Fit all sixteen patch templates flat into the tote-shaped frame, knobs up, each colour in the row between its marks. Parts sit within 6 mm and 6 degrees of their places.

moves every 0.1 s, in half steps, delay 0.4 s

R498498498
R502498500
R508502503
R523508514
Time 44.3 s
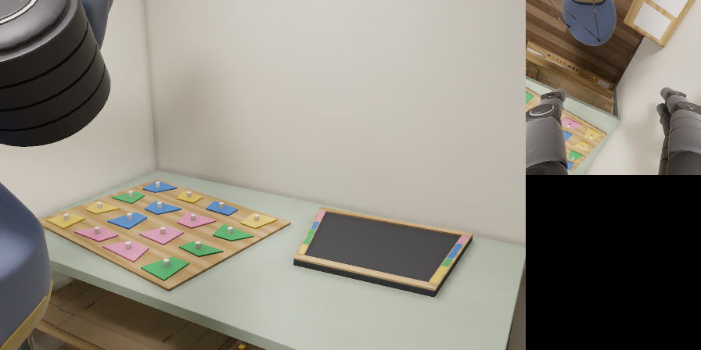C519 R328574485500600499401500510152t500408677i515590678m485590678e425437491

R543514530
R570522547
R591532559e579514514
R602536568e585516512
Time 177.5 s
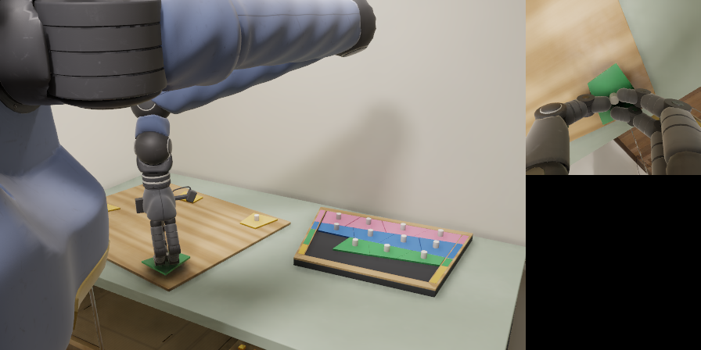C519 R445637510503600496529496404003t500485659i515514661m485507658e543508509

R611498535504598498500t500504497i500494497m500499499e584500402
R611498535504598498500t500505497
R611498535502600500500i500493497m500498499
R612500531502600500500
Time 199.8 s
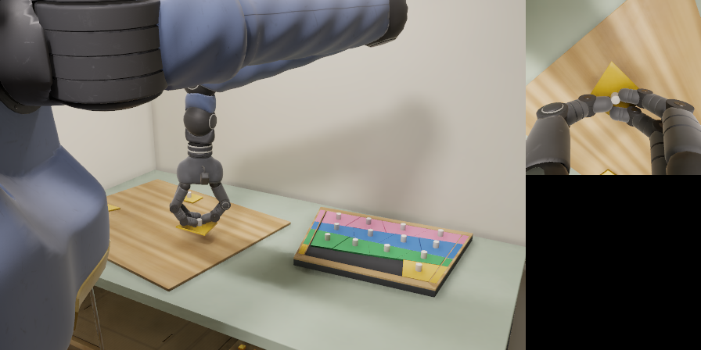C519 R466633544495600497402495479001t500487658i515516660m485505657e556504497

R625498458
R625496458500496500500e559500389
R625496458
R623496458500498498500
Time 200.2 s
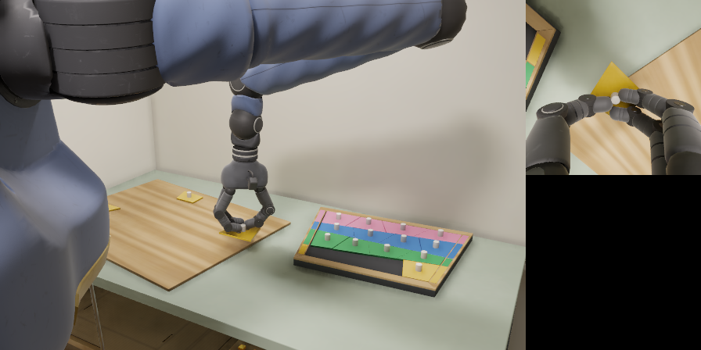C519 R494633534496600497403495477001t500487658i515516660m485505657e573504474

R625496458498498498500
R623498458498496498500e529508406
R618498459500496498500e525506408
R610498462e520508416
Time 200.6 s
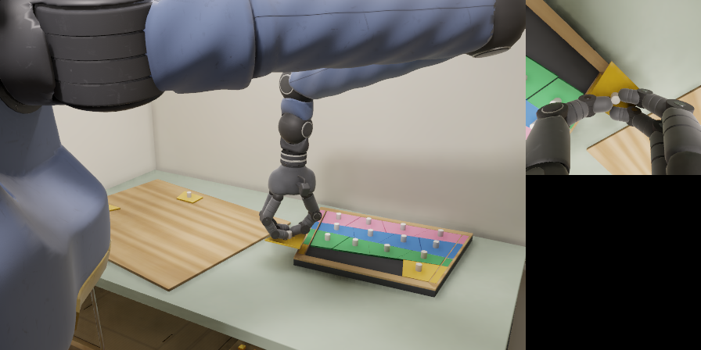C519 R521633526495600497403495475001t500487658i515516660m485505657e585505449

R602498464500498498500
R587496470
R571496475500498498500
R554500481
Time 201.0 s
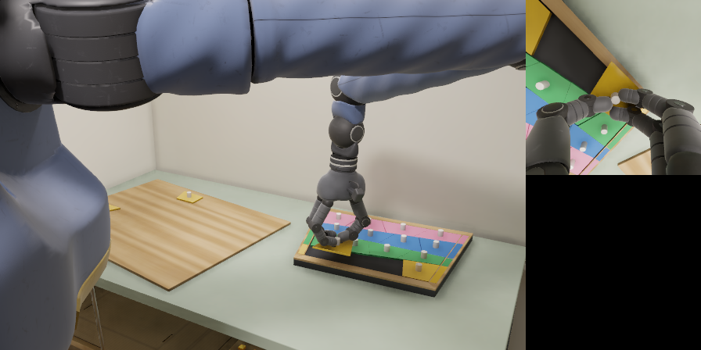C519 R547633517495600497404495472001t500487658i515516660m485505657e591507428

R540502486
R525506490
R513510495498498498500
R504512496
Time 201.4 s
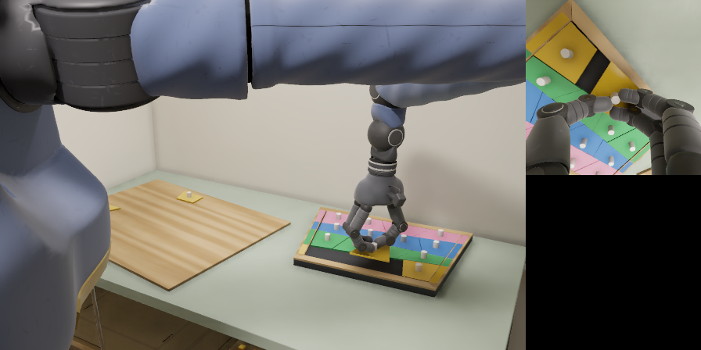C519 R564633512495600497405495471001t500487658i515516660m485505657e593509417

R498512498500500498500
R498508498
R498504500
hold
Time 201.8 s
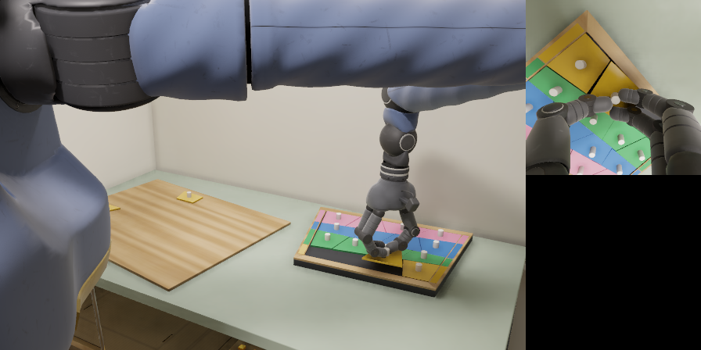C519 R568636510496600496405495470001t500487658i515516660m485505657e593510416

R496498498
hold
R498496498
hold
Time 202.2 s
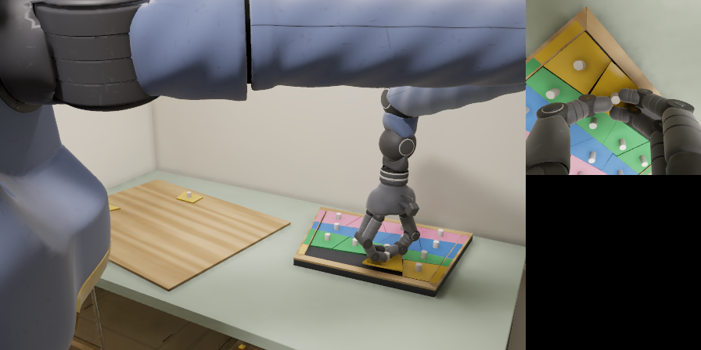C519 R568638511497600496405496470001t500487658i515516660m485505657e593510417

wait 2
R500500498502506500500
R502504498502510500500
R500506498500508500500
R498508500
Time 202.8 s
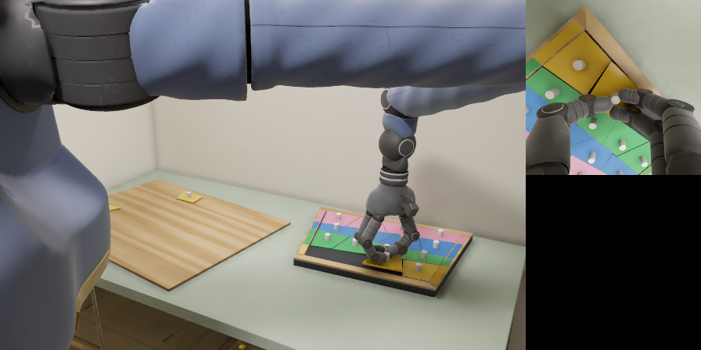C519 R568638511497600496405496470001t500487658i515516660m485505657e593510417

R498506500
R500502498
R500500498502500498500
R498502498
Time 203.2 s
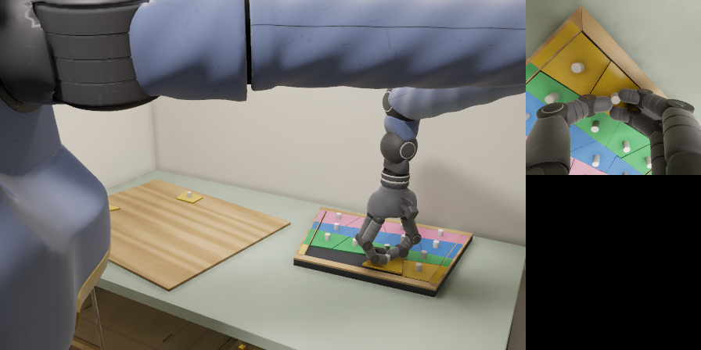C519 R568640511496600497403496475001t500487658i515516660m485505657e593510417

hold
R498498498
hold
hold
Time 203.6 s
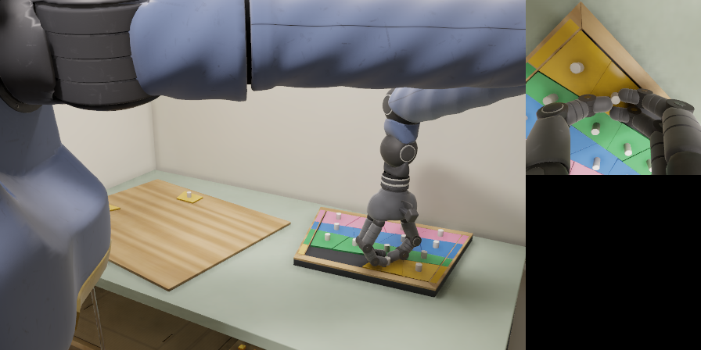C519 R569641511497600497403496475001t500487658i515516660m485505657e593511417

Rt500502499i500496499
R498496498t500499500i500499500
Rt500498500i500501500m500502500
R498494498t500497500i500503500m500503500
Rt500496500i500504500m500505500
R498492500t500492500i500508500m500512501
R496484500t500492500m500513502
R494474501i500502499m500511502
R479466506
